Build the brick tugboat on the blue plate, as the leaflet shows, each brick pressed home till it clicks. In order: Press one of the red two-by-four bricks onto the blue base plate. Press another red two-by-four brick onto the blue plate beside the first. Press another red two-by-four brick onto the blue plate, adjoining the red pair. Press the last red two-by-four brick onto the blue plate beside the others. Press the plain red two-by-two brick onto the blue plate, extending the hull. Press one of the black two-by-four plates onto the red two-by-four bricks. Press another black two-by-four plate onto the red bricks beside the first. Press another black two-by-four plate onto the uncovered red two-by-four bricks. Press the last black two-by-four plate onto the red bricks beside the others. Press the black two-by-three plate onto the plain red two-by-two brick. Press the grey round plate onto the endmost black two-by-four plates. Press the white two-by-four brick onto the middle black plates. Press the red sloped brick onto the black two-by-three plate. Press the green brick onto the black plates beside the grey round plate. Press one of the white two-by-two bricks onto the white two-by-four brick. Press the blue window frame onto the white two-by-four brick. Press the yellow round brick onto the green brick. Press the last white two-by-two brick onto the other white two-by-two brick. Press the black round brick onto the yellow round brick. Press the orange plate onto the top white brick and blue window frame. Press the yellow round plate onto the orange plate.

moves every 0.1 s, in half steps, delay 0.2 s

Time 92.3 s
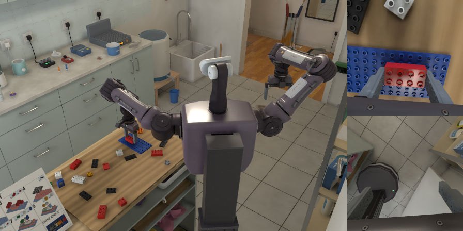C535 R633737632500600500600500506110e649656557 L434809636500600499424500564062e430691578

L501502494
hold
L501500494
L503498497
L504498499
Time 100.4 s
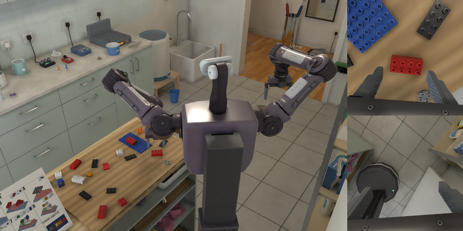C535 R633737632500600500600500506110e649656557 L472803612500600500599500510072e434678577

hold
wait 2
L498500500
hold
L498500498
hold
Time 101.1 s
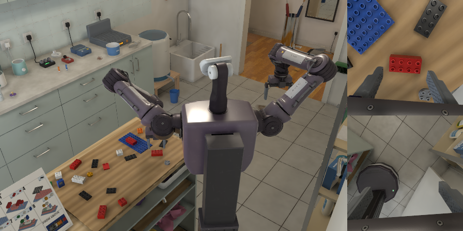C535 R633737632500600500600500506110e649656557 L473802611500600500600500506072e435678577

hold
L500520498
L500538500500498498500
L500534500
L498520498500500500460
L500508498500500500460
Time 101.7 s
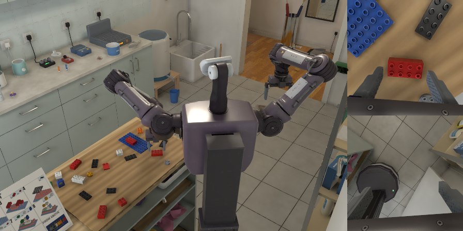C535 R633737632500600500600500506110e649656557 L473807611500600500600500506072e435681579

L500502498500500500460
hold
L498500498500500500460
L498500498500500500490
L500500498500500500490
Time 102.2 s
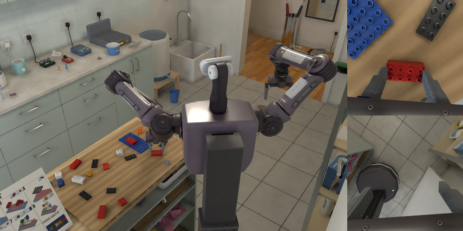C535 R633737632500600500600500506110e649656557 L473810612500600500600500506057e436682581

L500500498500500500490
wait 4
L491482504500506500500
L478468515500514500500
L459466536500526500500
L440470554500538500500e486498482
L428474564500546500500e488504489
